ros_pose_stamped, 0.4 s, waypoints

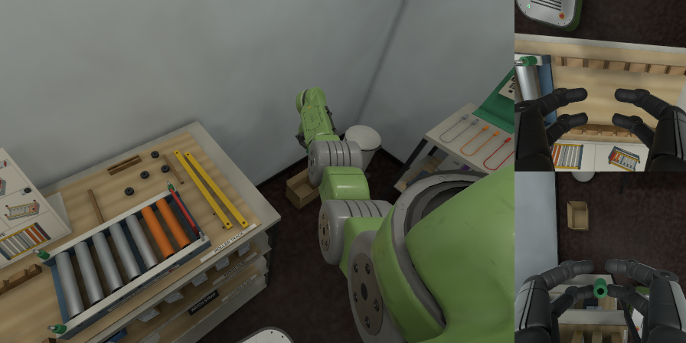R 618 -526 922, 6 -25 -97, -98 -22 0, 12, tips 18 -14 131, 18 14 131, -18 15 131, -18 -15 131. L 380 502 1031, 0 0 -100, -23 97 0, 32, tips 19 24 131, 18 -23 131, -18 -24 131, -18 24 130. Base. Head -26 52. Camera 100 -35 1644, 55 -27 -79, -44 -90 0
right_pose: {position: {x: 0.6175, y: -0.5256, z: 0.9224}, orientation: {x: 0.773, y: -0.621, z: 0.101, w: 0.080}}
right_gripper: {position: 0.0121}
right_thumb: {thumb_x: 0.0183, thumb_y: -0.0144, thumb_z: 0.1307}
right_index: {index_x: 0.0184, index_y: 0.0138, index_z: 0.1307}
right_middle: {middle_x: -0.0184, middle_y: 0.0146, middle_z: 0.1309}
right_ring: {ring_x: -0.0184, ring_y: -0.0150, ring_z: 0.1308}
left_pose: {position: {x: 0.3803, y: 0.5017, z: 1.0308}, orientation: {x: 0.114, y: -0.993, z: -0.002, w: 0.001}}
left_gripper: {position: 0.0319}
left_thumb: {thumb_x: 0.0188, thumb_y: 0.0244, thumb_z: 0.1305}
left_index: {index_x: 0.0184, index_y: -0.0235, index_z: 0.1307}
left_middle: {middle_x: -0.0184, middle_y: -0.0238, middle_z: 0.1307}
left_ring: {ring_x: -0.0184, ring_y: 0.0239, ring_z: 0.1303}
base: {forward: 0.0000, left: 0.0000, turn_left: 0.000}
head: {pan: -0.454, tilt: 0.907}

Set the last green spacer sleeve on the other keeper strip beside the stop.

right_pose: {position: {x: 0.6181, y: -0.5250, z: 0.9224}, orientation: {x: 0.773, y: -0.621, z: 0.102, w: 0.081}}
right_gripper: {position: 0.0119}
right_thumb: {thumb_x: 0.0183, thumb_y: -0.0138, thumb_z: 0.1306}
right_index: {index_x: 0.0184, index_y: 0.0144, index_z: 0.1306}
right_middle: {middle_x: -0.0184, middle_y: 0.0110, middle_z: 0.1295}
right_ring: {ring_x: -0.0184, ring_y: -0.0110, ring_z: 0.1288}
left_pose: {position: {x: 0.3811, y: 0.5020, z: 1.0306}, orientation: {x: 0.114, y: -0.994, z: -0.001, w: 0.001}}
left_gripper: {position: 0.0325}
left_index: {index_x: 0.0184, index_y: -0.0237, index_z: 0.1309}
left_middle: {middle_x: -0.0184, middle_y: -0.0235, middle_z: 0.1309}
left_ring: {ring_x: -0.0184, ring_y: 0.0240, ring_z: 0.1306}
base: {forward: -0.0259, left: -0.0116, turn_left: -0.092}
head: {pan: -0.451, tilt: 0.906}
